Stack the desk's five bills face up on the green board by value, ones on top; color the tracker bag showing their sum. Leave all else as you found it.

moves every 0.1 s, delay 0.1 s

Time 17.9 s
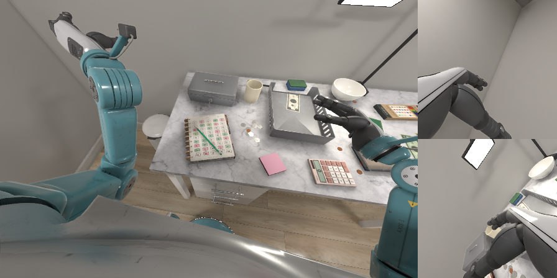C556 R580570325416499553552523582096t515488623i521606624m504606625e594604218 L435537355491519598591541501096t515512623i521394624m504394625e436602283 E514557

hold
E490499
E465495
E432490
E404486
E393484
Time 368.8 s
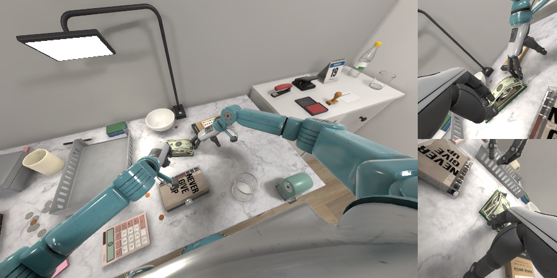C551 R500642353503600505400503494096t515488623i521605624m504606625e579577316 L463621323500596527501527404012t515467624i521440626m504440625e409596239 E480552

L495506528490499497500t500516500i500484500m500484500e505490526
Rm500500501 L494507533489498496500t500518500i500482500m500483500e506487530
L493507534489498496500t500518500i500482500m500482500e509486530
L493507534488498496500t500519500i500482500m500482500
L493508534489499496500t500518500i500483500m500482500
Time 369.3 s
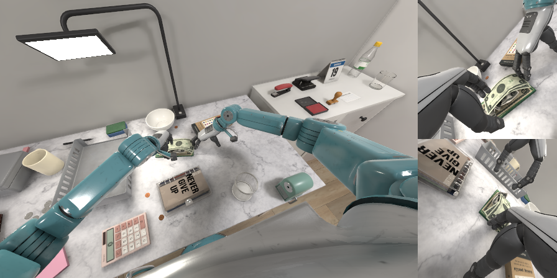C551 R500642353503600505400503494096t515488623i521605624m504606626e580577316 L460625338506599509505508400063t515492625i521414626m504414626e412591251 E480552

L493510533490499496500t500518498i500484498m500482499
L494517528492499497500i500490498
Rm500500499 L497523521495499499500m500494500
L498524513497499500500
L499521506
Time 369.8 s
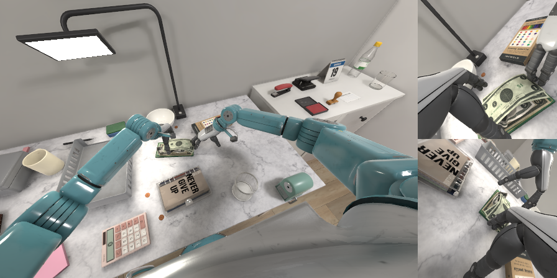C551 R500642353503600505400503494096t515488623i521605624m504606625e580577316 L458633351511599493506493400096t515512623i521395625m504394625e421585264 E480552

L500518502
L500517500
L500511497
L500506493
L500502491
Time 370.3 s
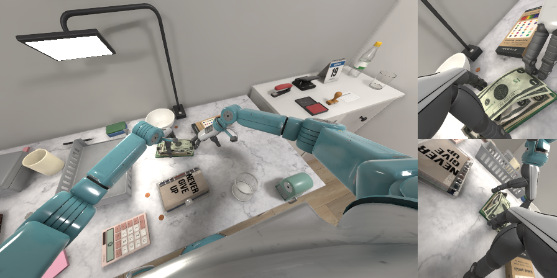C551 R500642353503600505400503494096t515488623i521605624m504606625e579577316 L458641352511599493507492401096t515512623i521395624m504394626e424586265 E480552

L501501491
L500500491501500500500
L500500491
L501500491
L501500491
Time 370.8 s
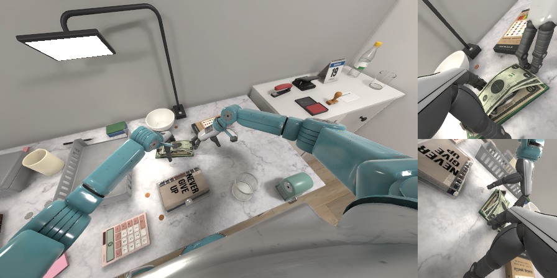C551 R500642353503600505400503494096t515488623i521605624m504606625e580577316 L458641347511599494507493400096t515512623i521395624m504393626e422589261 E480552

hold
L500500498m500501500
hold
hold
hold
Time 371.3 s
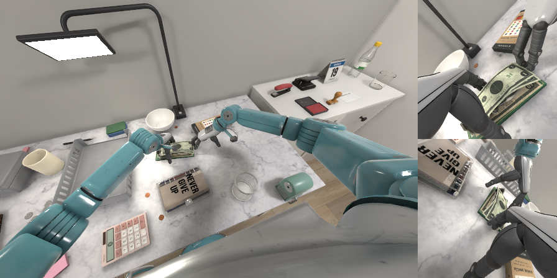C551 R500642353503600505400503494096t515488623i521605624m504606625e579577316 L458641345511599494507493400096t515512623i521395624m504393625e420590259 E480552

hold
hold
hold
hold
hold
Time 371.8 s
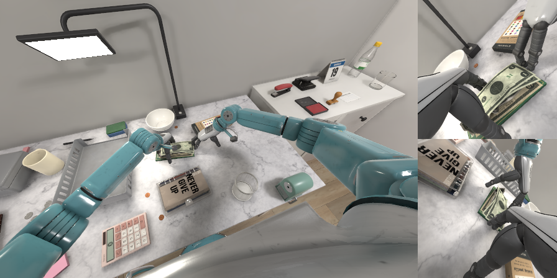C551 R500642353503600505400503494096t515488623i521605624m504606625e580577316 L458641345511599494507493400096t515512623i521395624m504394625e420590259 E480552

hold
hold
hold
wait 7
R503500500 L500497503
R506499501 L500491506
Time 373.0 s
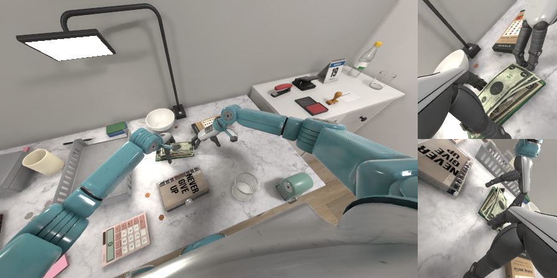C551 R500642353503600505400503494096t515488623i521605624m504606625e580577316 L458641345511599494507493400096t515512623i521395624m504394625e420590259 E480552

R507497501500499501500 L499481506501500500500
R506494500 L497474502
R506485499 L488470495503501501500e481492497
R507476500500501500500 L479471487504501502500
R512468501501506501500 L471476481505501504500
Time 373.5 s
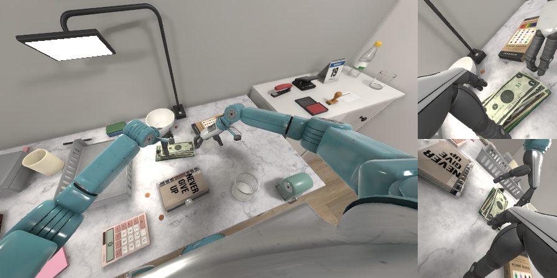C551 R503639353502600505400502493096t515488623i521605624m504606625e583575315 L456631346510599496506495400096t515512623i521395624m504394625e417587260 E480552

R517465502503512503500 L468481478505500504500
R524465503504518505500 L467483477505501504500
R527467504505522507500 L467483477505501504500
R528468505506524507500 L466483477505501505500
R528468505506525507500 L467483477506501505500
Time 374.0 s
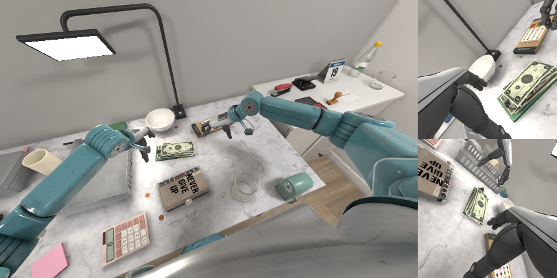C551 R513621355497599511402495517096t515488623i521605624m504606625e600567311 L439620335503600506505506400096t515512623i521395624m504394625e401586247 E480552

R528468504506525508500 L467483478506501504500
R528468504506525508500 L467484478505501504500e473484468
R527469505506525507500 L466484477505500504500
R525470505505524507500 L466483477505500504500
R520475503504519506500 L467483477505501504500
